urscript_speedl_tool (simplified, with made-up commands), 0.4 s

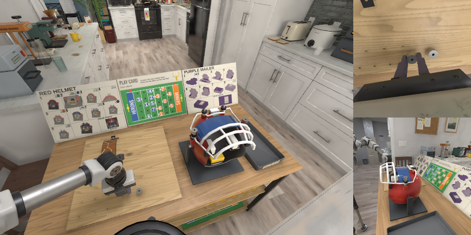R -216 655 244, -1 100 0, 94 1 35, 24. Base. Head -25 43. Camera 705, 0 68 73, 100 0 0

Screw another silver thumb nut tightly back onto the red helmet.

speedl(in_tool([0.017, 0.064, -0.239, -0.02, 0.00, -0.47]), a=5)
rq_move(254)
set_base([0.000, 0.000, 0.000])
set_head([0.00, 0.00])
